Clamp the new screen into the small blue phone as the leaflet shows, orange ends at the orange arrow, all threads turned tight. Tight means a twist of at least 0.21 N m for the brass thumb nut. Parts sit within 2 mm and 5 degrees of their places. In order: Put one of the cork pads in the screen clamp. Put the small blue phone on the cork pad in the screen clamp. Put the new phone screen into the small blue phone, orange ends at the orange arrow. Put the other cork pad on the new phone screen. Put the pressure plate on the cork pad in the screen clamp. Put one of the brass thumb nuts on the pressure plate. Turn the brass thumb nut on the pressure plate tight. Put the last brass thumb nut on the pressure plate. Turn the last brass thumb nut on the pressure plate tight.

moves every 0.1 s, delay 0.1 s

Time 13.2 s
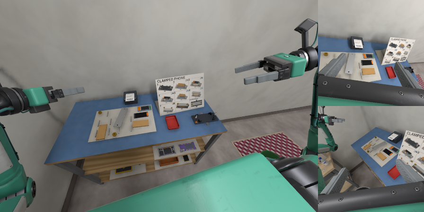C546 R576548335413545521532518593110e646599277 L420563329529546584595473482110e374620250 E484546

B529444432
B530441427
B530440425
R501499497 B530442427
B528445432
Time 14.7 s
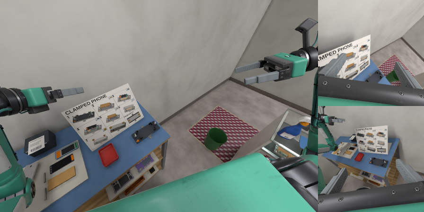C546 R576548334413545521532518593110e649599276 L419563328529546584595473482110e375620254 E484546

hold
hold
hold
E505500
E526502
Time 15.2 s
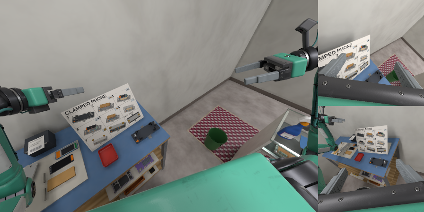C546 R576548334413545521532518593110e648599275 L419563328529546584595473482110e375620254 E484546

E558505
E592509
E618511
E628512
E621512
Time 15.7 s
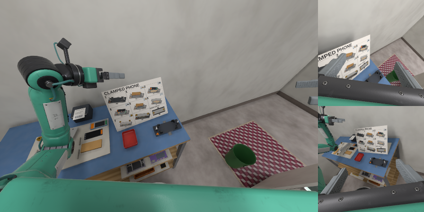C548 R610547299428545552565518574110e655598217 L463562353558546567581473448110e394619301 E506548

R499499499 E596509
E560506
hold
hold
hold
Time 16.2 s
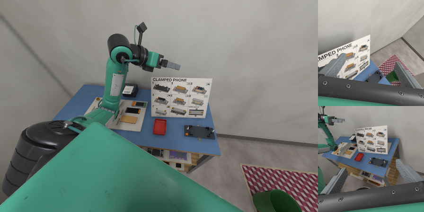C550 R630547251454545577589518543110e639597159 L516561359580546538554473420110e432618338 E530550

hold
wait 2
L491508499500502501500
L484519499500505502500
L477529500501508504500
L472535500501510505500e467520467
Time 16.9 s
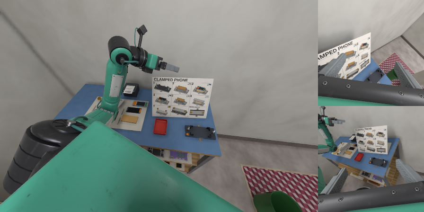C550 R630547251454545577589518542110e638597158 L514565359581548535551474418110e428621336 E530550

L468543500501512505500e466522459
L465549500502513506460e465522453
L463552500502513507500e466518452
L462552499502513507500e470513454
L462552499503513507500e473510457
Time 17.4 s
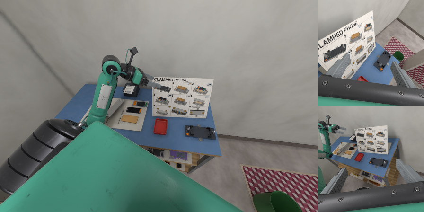C550 R630547251454545577589518542110e638597158 L498587359581555519534481408082e410631314 E530550

L462552499503514507500e476507461
L463552499503514507500e479503465
L463552499504513506500e481501468
L462552499504513506500e483499471
L461552500504513506500e484497476
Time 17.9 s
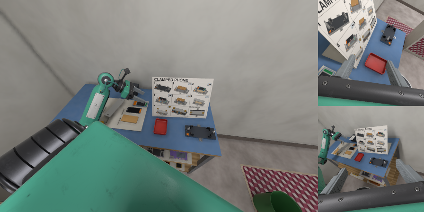C550 R630547251455545577589518542110e639597158 L479615359578563503513489401070e398635293 E530550

L461551500504513506500e485495480
L461550500504513506500e486495483
L462545500504511505500e488494486
L462540500504509504500e489494488
L463532500503507503500e490494490
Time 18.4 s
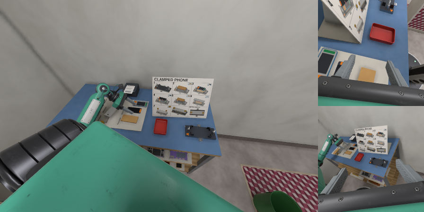C550 R630546251455545577589518542110e639597158 L459641359571570491491497400070e391633282 E530550

L465525501502505502500
L469518501502503502500
L473513501501502502500
L478509500
L484505500
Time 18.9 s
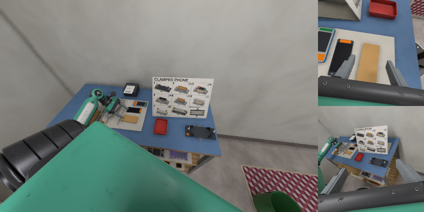C550 R630547251455545577589518542110e639597158 L442653360567573488482500402070e386630278 E530550

L491502500
hold
hold
hold
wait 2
L499499498
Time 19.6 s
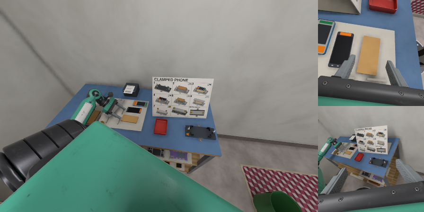C550 R630547251455545577589518542110e639597158 L437655361567573488482500402070e385629277 E530550

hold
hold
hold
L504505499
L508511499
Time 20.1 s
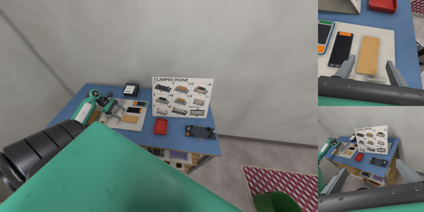C550 R630547251455545577589518542110e639597158 L437655360567573488482500402070e385629277 E530550

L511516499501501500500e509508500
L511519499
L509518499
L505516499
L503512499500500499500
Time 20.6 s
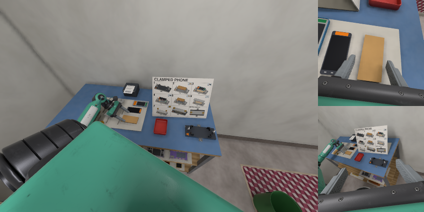C550 R630547251455545577589518542110e639597158 L443664360567573487481500402070e388632276 E530550

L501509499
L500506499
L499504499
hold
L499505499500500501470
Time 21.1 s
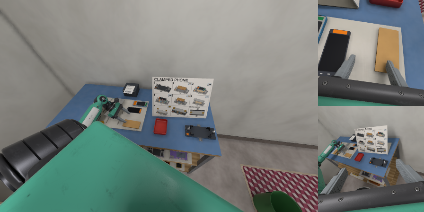C550 R630547251455545577589518542110e639597158 L443667360568572487481500402070e389633277 E530550

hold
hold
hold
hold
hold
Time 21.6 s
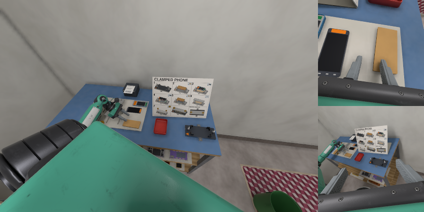C550 R630547251455545577589518542110e639597159 L443667360567573486481499402041e389632277 E530550

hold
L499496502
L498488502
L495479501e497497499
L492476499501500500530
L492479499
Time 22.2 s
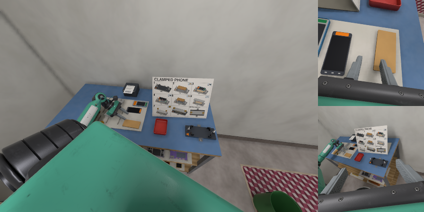C550 R630546251455545577589518542110e639597157 L442662360567573487481500402040e388631277 E530550

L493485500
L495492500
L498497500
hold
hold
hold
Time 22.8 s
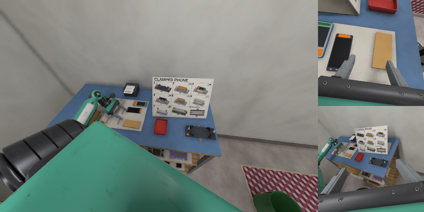C550 R630547251455545577589518542110e639597158 L440657360567573487481500402070e386630277 E530550

hold
L502497493
L506495486
L509493480
L510493478
L508494481
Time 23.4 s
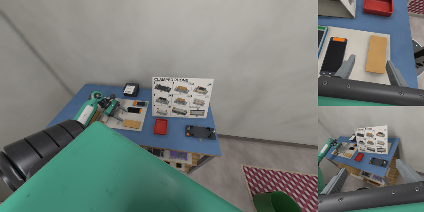C550 R630547251455545577589518542110e639597158 L443654354567573487481500402070e386630273 E530550

L506496487
L503497493
hold
hold
hold
L502507499e505505498
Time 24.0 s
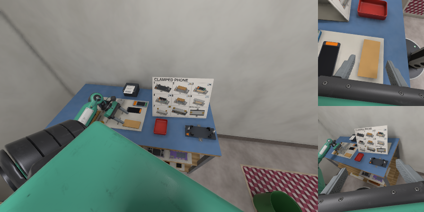C550 R630547251455545577589518542110e639597158 L445653350567573487481500402070e385630269 E530550

L504514498
L506520497
L506522497
L505522498
L504518499
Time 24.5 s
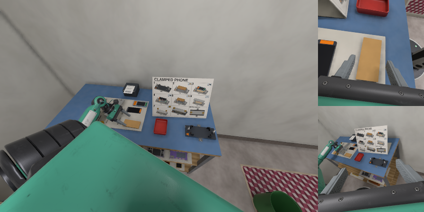C550 R630547251455545577589518542110e639597158 L448661349567573487481500402070e388633267 E530550

L502514499
L501510499
L500506499
L499504499
Le504503499
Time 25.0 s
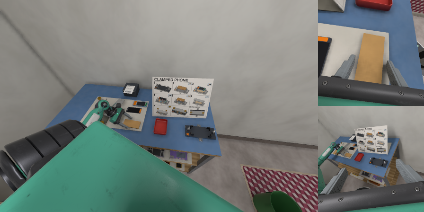C550 R630547251455545577589518542110e639597158 L449668349567573487481500402070e390634267 E530550

hold
L499500500
hold
L500500499500500500470
hold
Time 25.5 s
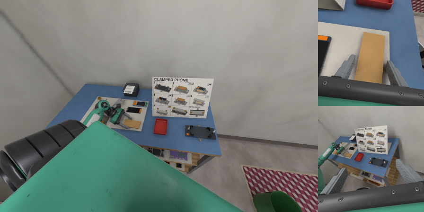C550 R630547251455545577589518542110e639597158 L449669349567573487481500402070e391635266 E530550

hold
hold
hold
L499499500
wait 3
L499491499
L501482499
